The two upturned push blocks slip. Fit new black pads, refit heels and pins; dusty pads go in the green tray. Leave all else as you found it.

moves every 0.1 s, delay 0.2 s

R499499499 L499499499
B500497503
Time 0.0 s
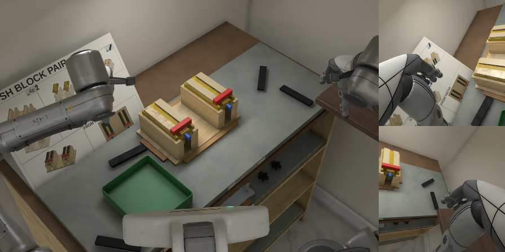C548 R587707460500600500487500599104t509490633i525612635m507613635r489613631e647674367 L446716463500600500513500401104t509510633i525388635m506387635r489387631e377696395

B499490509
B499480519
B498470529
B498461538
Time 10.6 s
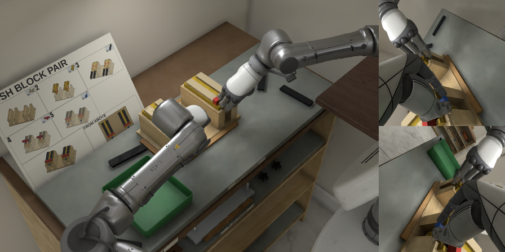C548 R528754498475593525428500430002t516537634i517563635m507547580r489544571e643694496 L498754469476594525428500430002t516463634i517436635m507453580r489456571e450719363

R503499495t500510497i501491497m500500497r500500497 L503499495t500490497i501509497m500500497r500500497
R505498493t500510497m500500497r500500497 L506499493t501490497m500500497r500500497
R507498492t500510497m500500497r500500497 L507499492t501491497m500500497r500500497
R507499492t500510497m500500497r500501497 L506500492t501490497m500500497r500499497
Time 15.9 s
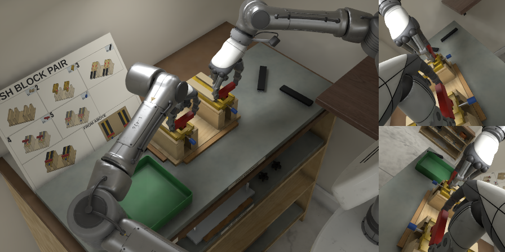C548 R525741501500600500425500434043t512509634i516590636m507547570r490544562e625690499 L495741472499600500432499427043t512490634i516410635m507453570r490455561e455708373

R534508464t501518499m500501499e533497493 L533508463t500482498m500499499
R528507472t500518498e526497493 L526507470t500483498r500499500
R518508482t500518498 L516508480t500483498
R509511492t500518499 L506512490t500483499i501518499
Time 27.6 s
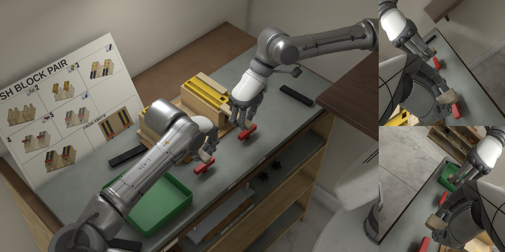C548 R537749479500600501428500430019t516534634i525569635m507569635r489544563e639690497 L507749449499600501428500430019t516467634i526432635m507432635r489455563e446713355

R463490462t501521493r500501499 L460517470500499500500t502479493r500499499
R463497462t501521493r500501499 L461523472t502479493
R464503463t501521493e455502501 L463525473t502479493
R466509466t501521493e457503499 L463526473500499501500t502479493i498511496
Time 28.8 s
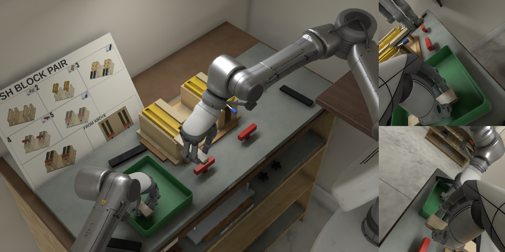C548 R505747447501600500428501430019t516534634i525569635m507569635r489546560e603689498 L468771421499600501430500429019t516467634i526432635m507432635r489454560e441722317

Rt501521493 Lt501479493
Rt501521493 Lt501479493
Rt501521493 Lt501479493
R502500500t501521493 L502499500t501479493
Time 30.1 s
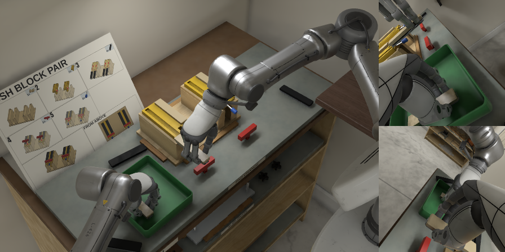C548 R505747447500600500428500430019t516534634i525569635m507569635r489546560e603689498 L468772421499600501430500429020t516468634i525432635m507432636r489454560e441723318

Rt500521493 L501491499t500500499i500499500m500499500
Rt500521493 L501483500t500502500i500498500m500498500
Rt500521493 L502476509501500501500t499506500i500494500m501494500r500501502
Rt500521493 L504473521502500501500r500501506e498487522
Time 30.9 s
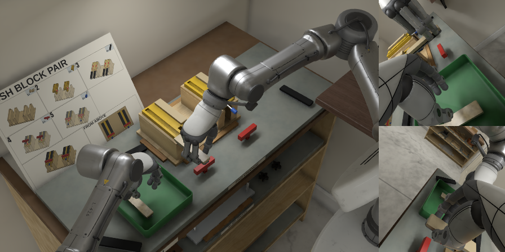C548 R505747447500600500428500430019t516534634i526569635m507569635r489546560e603689498 L469759432497600504429500429034t514475634i525424636m507424636r489456567e440717325

R482499483500500501500t500521493 L507476552504500504500r500500502
R473502476t500521493 L507476551505500504500
R467508472501500501500t500521493 L506476552505501505500
R464516472t500521493e455509487 L506477552505501505500
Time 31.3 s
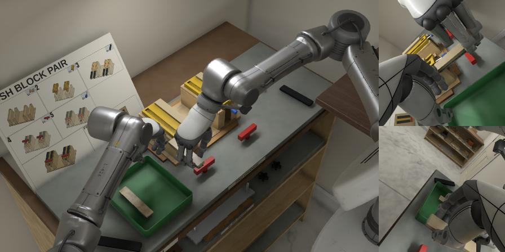C548 R500748443500600500428500430019t516534634i526569635m507569635r489546560e599689497 L471750453492599508429500429034t514475634i525424636m507424636r489457571e443714346

R468526478501499502500t500521493 L506479552504500504500
R473536486t500521493 L507481553505500504500
R480540492t500521493 L508486554505500504500
R485539496501500501500t500521493 L508491556505500505500
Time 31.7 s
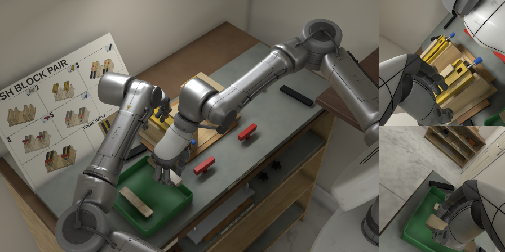C548 R486756433500600501429501430019t516534634i526569635m507569635r489546560e582693492 L473741475487598513429500430034t514475634i525424636m507424636r489457571e450708365

R491530498t500521493 L507497554505500505500
R497521499t500521493 L506501550505500504500
R500511499t500521493 L505504538504500504500
Rt500521493 L504503525
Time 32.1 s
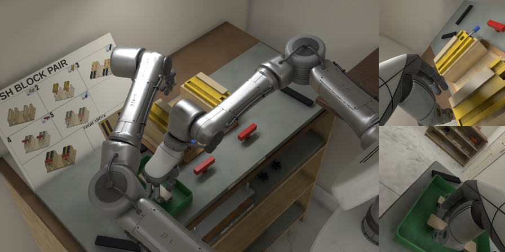C548 R480770432500600502429501429019t516534634i526569635m507569635r489546560e574703490 L476739498483597518428500430034t514475634i525424636m507424636r489457571e464705385

R501499499500500501500t500521493 L501502512502500502500
Rt500521493e499500501
Rt500521493
Rt500521493
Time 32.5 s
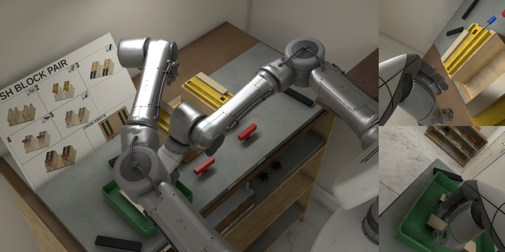C548 R481772432499600502429500429019t516534634i526569635m507569635r489546560e574705490 L477740508480596521428500431034t514475634i525424636m507424636r489457571e475703396

Rt500521493
Rt500521493
Rt500521493
Rt500521493 L501499497
Rt500521493
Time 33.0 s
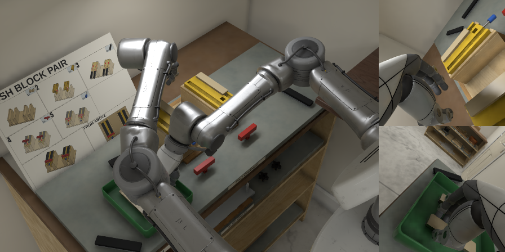C548 R481772432499600502429500429019t516534634i526569635m507569635r489546560e574705490 L476740508480596521428500431034t514475634i525424636m507424636r489457571e475703396

Rt500521493
Rt500521493
Rt500521493
Rt500513496i499494498m499493497
R500499498t500502500i500499500m500499500
R500498498t500499500i500501500m500501500
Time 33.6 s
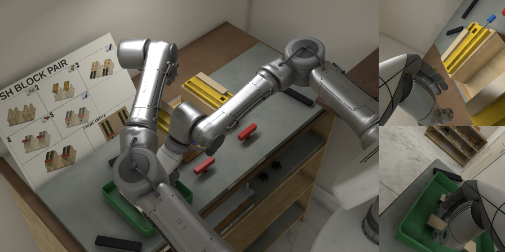C548 R481772432498600502429500429019t516534634i526569635m507569635r489546560e575705490 L476740508480596521428500431034t514475634i525424636m507424636r489457571e475703395

hold
R500495499t500500499i500501500m500501500
R501489499i500501500m500501500
R503480501t499497500i500504500m500504500
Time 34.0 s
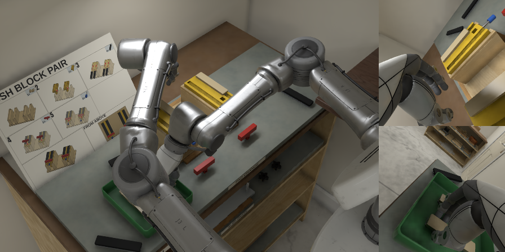C548 R480772432499600502429500429023t515531634i526570635m507570636r489546560e574705490 L476740508480596521428500431034t514475634i525424636m507424636r489457571e475703395

R510472507t499493500i500506500m500506500r500498504
R518468514i500504500r500497507
R527467522t499496500i500502500r500497507e530479511 L501498498
R533470527t500499500r500499506e537480512
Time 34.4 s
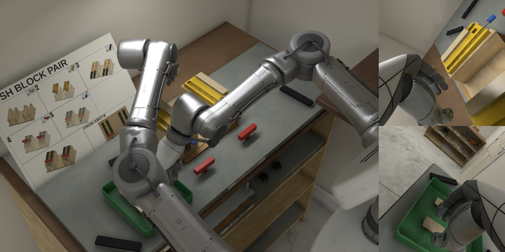C548 R482765433498600502429500429029t515529634i526574635m507574636r489546561e577701491 L476740508480596521428500431034t514475634i525424636m507424636r489457571e475703395

R537475530r500500504e542485512
R539480531r500501503e544490511
R540485532499501498500e545494509
R541489534r500500501e546496507
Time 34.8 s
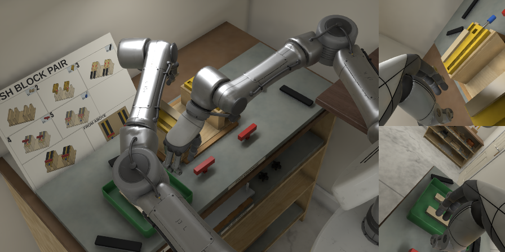C548 R496752445498600502429500429035t514525634i526576635m507577636r489543570e592692496 L476740508480596521428500431034t514475634i525424636m507424636r489457571e475703395

R541493534e546499505
R541494534e543497502
R541495534
R542495534
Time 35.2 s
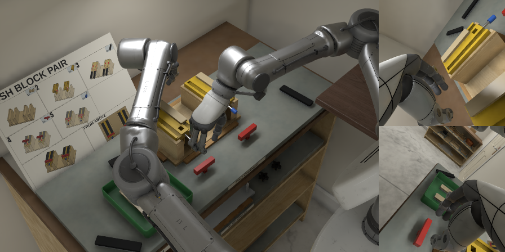C548 R513748459498600501428499430035t514525634i526576635m507577636r489543571e612690499 L476740508480596521428500431034t514475634i525424636m507424636r489457571e475703395

R542495534 L500499498
R541496533
R538496531499500498500e531497494
R532496527e525495494
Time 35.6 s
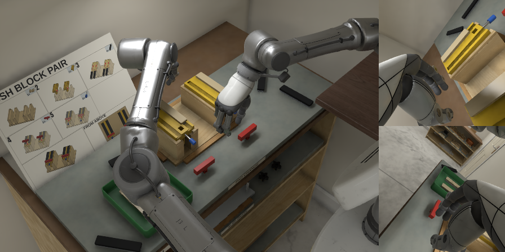C548 R529746474498600501428499430035t514525634i526576635m507577636r489543571e631689498 L476740508480596521428500431034t514475634i525424636m507424636r489457571e475704395

R523497519
R514498512
hold
R502499500
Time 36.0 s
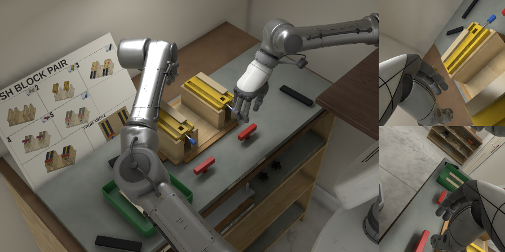C548 R540745483499600500428499430035t514525634i526576635m507577636r489543571e643687495 L476740508480596521428500431034t514475634i525424636m507424636r489457571e475703395

hold
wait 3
R499499498
hold
hold
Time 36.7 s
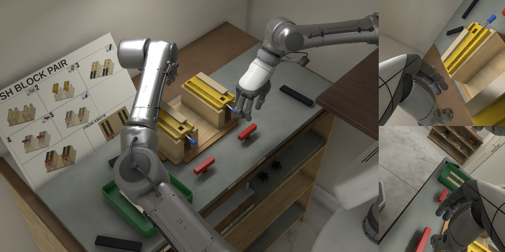C548 R542745484500600500428500430035t514525634i526576635m507577636r489543571e644687495 L476740508480596521428500431034t514475634i525424636m507424636r489457571e475703395

R500499498
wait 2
R497499503501501501500 L500505498
R492498510 L500512497
R485498521503500502500 L501518497e500508499
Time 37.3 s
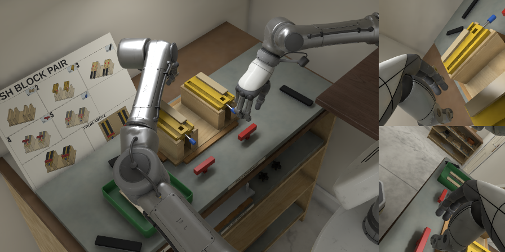C548 R542745484500600500428500430035t514525634i526576635m507577636r489543571e644687495 L476740508480596521428500431034t514475634i525424636m507424636r489457571e475703395

R479497530504500504500 L502518496
R474497537505500505500 L508513490
R472496541505500505500e471509507 L515505483
R471496542506500505500e468506506 L522499475
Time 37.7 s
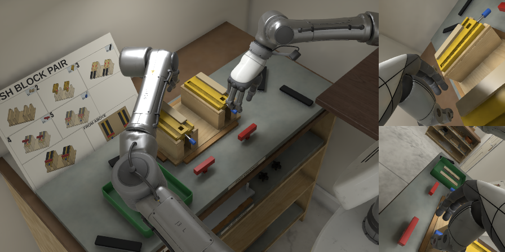C548 R535744495496600504428500431035t514525634i526576635m507577636r489543571e640689496 L477747507480596521428500430034t514475634i525424636m507424636r489457571e473706394

R470496542506500505500 L528499469
R470496543507500505500 L530499467
R470497543507500505500 L529500468
R470497544506501506500 L523499475
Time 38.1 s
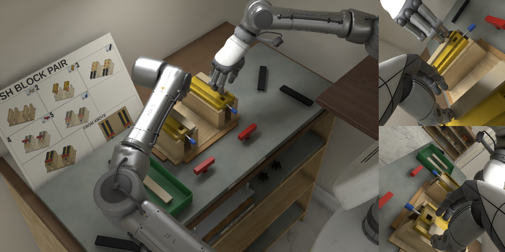C548 R524743510490599509428499430035t514525634i526576635m507577636r489543571e628692499 L485748499479595521428500430034t514475634i525424636m507424636r489457571e465710386

R471497543506501506500e458508500 L516499482
R474498538506500505500e458505498 L509493490
R478499532506500504500 L505487493499500499500
R486506520 L506486488497500496500
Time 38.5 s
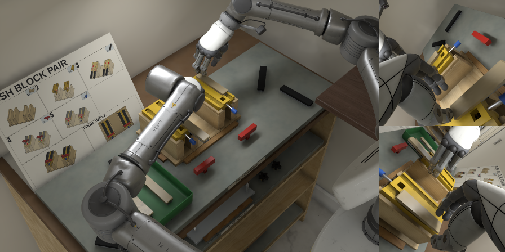C548 R510743531482597517428499430035t514525634i526576635m507577636r489543571e613696499 L495748489479595521428500430034t514475634i525424636m507424636r489457571e460712379

R494514508 L510492479494500493500
R504513495 L514497470490500491500
R513506486 L517499464487500489500e493500489
R522499477501500501500 L517503464488500489500e493503489
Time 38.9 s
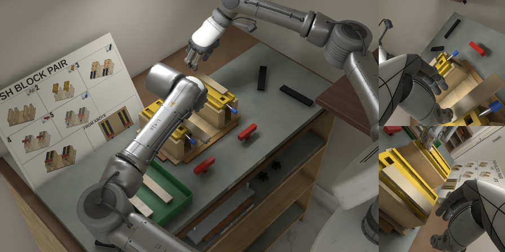C548 R505747539480596520428500430035t514525634i526576635m507577636r489543571e603698499 L498744483485598516428501430034t514475634i525424636m507424636r489457571e458710378

R528499470 L516508469490500491500e494506490
R531499467 L512513479494500494500
R530500467e541493497 L507514488
R524499474 L503510494
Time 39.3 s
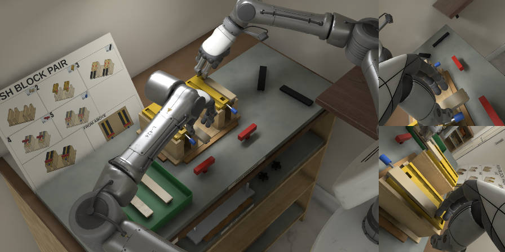C548 R514747529479595522428500430035t514525634i526576635m507577636r489543571e617698500 L505746469498600502428500430034t514475634i525424636m507424636r489457571e455710373

R517498481
R509494489
R504488494
R504488492498500498500
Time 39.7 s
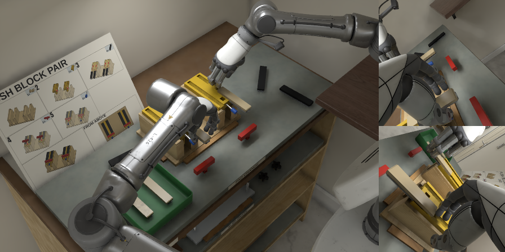C548 R523747520479595522428500430035t514525634i526576635m507577636r489543571e631695499 L507750467500600500428500430034t514475634i525424636m507424636r489457571e454713371

R507491485496500496500
R511496476493500493500
R515498470491500491500
R517501466490500490500
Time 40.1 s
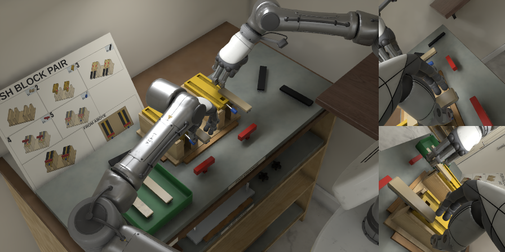C548 R526744516482597518428500431035t514525634i526576635m507577636r489543571e633693498 L506750467500600500428500430034t514475634i525424636m507424636r489457571e454713371

R518501465489500490500e502496499
R516506469491500491500e502497499
R513510476494500494500e501500500
R509513485496500497500
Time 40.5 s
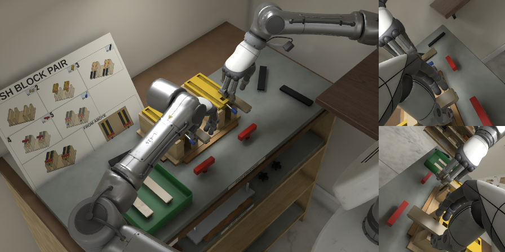C548 R532744504494600506428500431035t514525634i526576635m507577636r489543571e635691498 L507750467500600500428500430034t514475634i525424636m507424636r489457571e454713371

R506512491
R504508495
hold
hold
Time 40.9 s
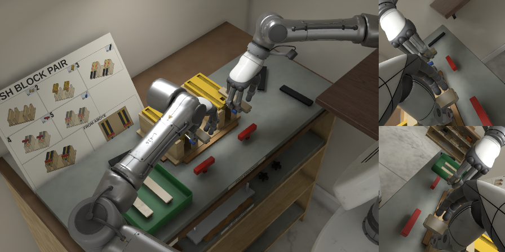C548 R537749497500600500428500431035t514525634i526576635m507577636r489543571e637691497 L507750467500600500428500430034t514475634i525424636m507424636r489457571e454713371

hold
Rt500502500i500497500m500496499 Lt500498501i500503500m500504500
Rt501505501i500494500m500493500 Lt501495501i500507500m500507500
Rt501508501i500491500m500490500 Lt501491500i500510500
Rt502510500i500495500m500495500 Lt501494500i500506500m500506500
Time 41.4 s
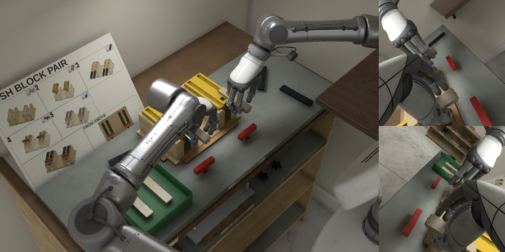C548 R537750497500600500428499431032t515526634i526574635m507574635r489543571e638692497 L506750467500600500428500430032t515474634i525426636m507426636r489457571e454713371

Rt501505500i500495500m500495500 Lt501495500i500505500m500505500
Rt501506498i499497499m499496498 Lt501493498i499504499m500504498
Rt501514495i499492497m499492496r500500497 Lt502483495i499507497m499507496r500500497
Rt502523492i498489496m499489495 Lt502475491i498511496m499510495
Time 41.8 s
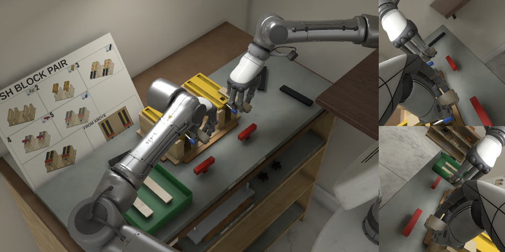C548 R537750497500600500428499431021t515531635i526568636m507568636r489543571e638692497 L507750467500600500428500430021t515469635i526433636m507432636r489457571e454713371

R502499496t502523492r500500497 L502499496t502477492r500500497
R508499491t502523493m500489496r500500497 L508499491t502477492i498513496m499511495r500500497
R514499484t502522493r500500497 L514499485t502478493r500500497
R521499477t502522493r500500497 L520499478t502477493r500500497
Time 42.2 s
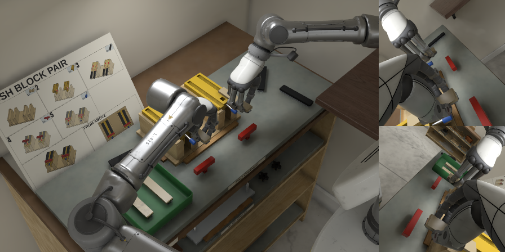C548 R537750496500600500428499431019t516533634i525567635m507568635r489543568e638692497 L507750467500600500428500430019t516467634i525432636m507432635r489457568e454713371

R522496476t502522492r500501497 L519497475t502477492m500511496r500499497
R516489481t502522492r500501497 L510492476t502477492r500499497
R503483485t501522492m499489495r500501497 L497486478t502477492r500499497
R487484481t501522493 L481479477t502477492
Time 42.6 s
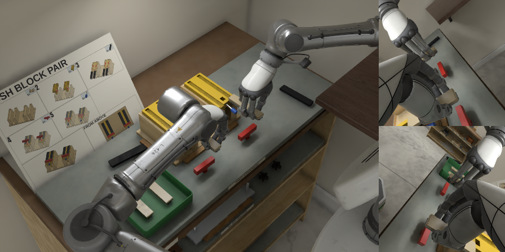C548 R545750489499600500428500431019t516533634i525567635m507568635r489544564e646690495 L514750460499600501428500430019t516467634i525433635m506432635r489456564e452714368

R474489473t501522493r500501498e476495506 L469479474t502477492r500499498
R465493465t501522493e465499509 L461488469t502477492i498512496
R461495461t501522493r500502499e460501509 L459502467t501477492r500498499
R459498459t501522493e456502508 L459514467t501477492
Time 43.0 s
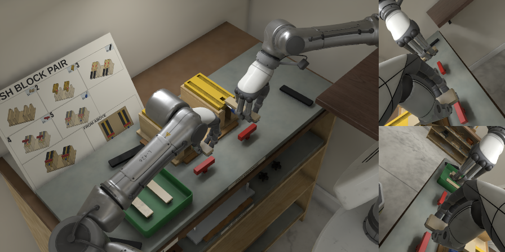C548 R541745482500600500428500431019t516533634i525567635m507568635r489545561e644687495 L508743451499600501428500430019t516467634i526433635m507432636r489455561e447710359

R459500459t501522493 L461522469500500500500t501477492
R459501459t501522493 L462526470t501477492
R460502459t501522493 L463527470t501477492
R462505462t501522493 L464527469500500501500t501477492e497510463
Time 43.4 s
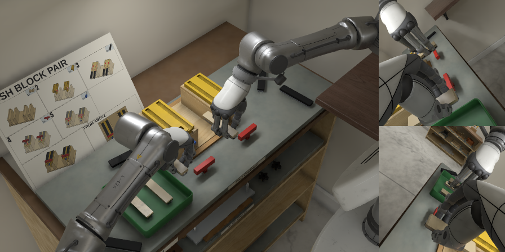C548 R525744466500600500428500431019t516533634i525567635m507567635r489547560e627687498 L491747438500600501428501430019t516467634i525433635m507432636r489453560e442713341

R467507467t501522493 L465527471t501477492e498507464
R476507476t501522493 L468526473t501477492
R487505485t501522493 L474524479t501477492
R495502494500500501500t501522493 L486520488t501477492
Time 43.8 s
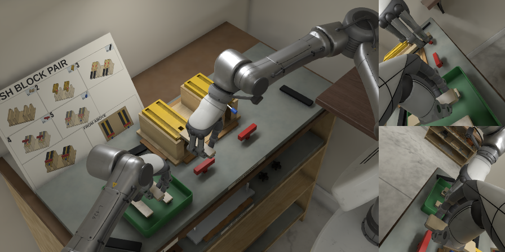C548 R508746449501600500428500431019t516533634i525567635m507567635r489547560e608689498 L474760425499600502428501430019t516467634i525433635m507432636r489453560e440717324

Rt501522493 L496514496t501477492
Rt501522493 L500507499t501477492
Rt500522493 Lt501477492
Rt500522493 Lt501477492
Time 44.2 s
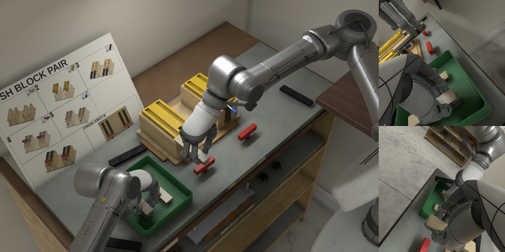C548 R505747447500600500428500431019t516533634i525567635m507567635r489547560e603690498 L469768420499600502428501430019t516467634i525433635m507432636r489453560e441721317

Rt500522493 Lt501477492
Rt500522493 Lt501477492
Rt500522493 Lt500477492
R502499500t500522493 L502499501t500477492
R502499501t500522493 Lt500477492
Rt500522493 Lt500477492
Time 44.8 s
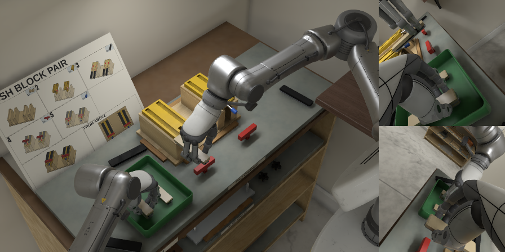C548 R505747447500600500428500431019t516533634i525567635m507567635r489547560e603690498 L468768420499600501429500430019t516467634i525433635m507432636r489453560e441721317

Rt500522493 Lt500477492
Rt500522493 Lt500477492
Rt500522493 Lt500480494i499510497m499509496
Rt500522493 Lt500492498i500504499m500504499
Rt500522493 L501498500t500501500i500499500m501500500
Rt500522493 Lm500499500
R501499499t500522493 L501497500
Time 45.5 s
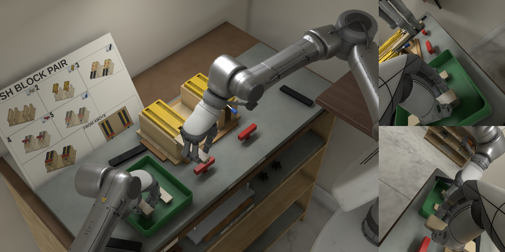C548 R505747447500600500428500431019t516533634i525567635m507567635r489547560e604690498 L469768420499600501428500430019t516468634i526433636m507432636r489453560e441721317

R496499495t500522493 L501492499t500500499i500499500m499499500
R490500489t500522493e484498497 L500485499t500502500i500498500m500498500
R479503482501500501500t499522493 L496475495t499505500i500494500m500494500r500501502
R468508476t499522493 L491467489t499506500i500493500m500493499r500502506
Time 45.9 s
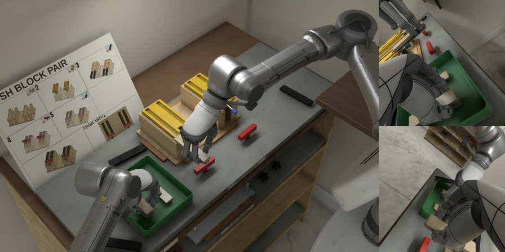C548 R505747447500600500428500431019t516533634i525567635m507567635r489547560e603690498 L469767421499600501428500430023t515470634i526431636m507430636r489453560e441720317

R463518474501499501500t499522493 L485464484499500500500t499504500i500495500r500503507
R462528476t499522493 L481466481499500499500t500501500m500498500r500502507
R466535481501500502500t499522493 L483473484499500499500r500501505
R472536486t499522493e467524488 L489481488
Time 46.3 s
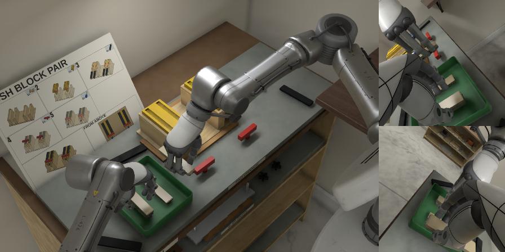C548 R493751438500600501428500430019t516533634i525567635m507567635r489547560e589692495 L465755417499600501428500430035t514475634i526424636m507424635r489456566e440714314

R482530492t499522493e480518492 L496491494r500500502
R492523496t499522493 L499496498499500500500
R499513499t499522493i499490497 L502499500
Rt499522493
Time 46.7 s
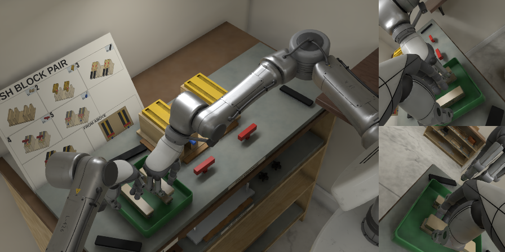C548 R482764433499600502429501430019t516533634i525567635m507567635r489547560e576700490 L460747412500600501428500430035t514475634i526424636m507423636r489457570e440709310

Rt499522493
Rt499522493
Rt499519494i499492497m499490496 Lt500499500i500502500m500502500
Rt499508498i499497499m500496499 L501499500
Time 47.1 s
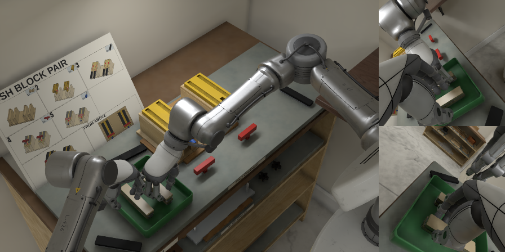C548 R480768432498600502429500430019t516532634i526567635m507567635r489547560e575702490 L460747412500600500428500430035t514475634i526424636m507423636r489457571e440709310

Rt500499500i500501500m500501500 Lt500499500
R502498500 Lt500499500
R501497500i500501500
R501491500t500500499i500501500m500501500 L501499504500498500500
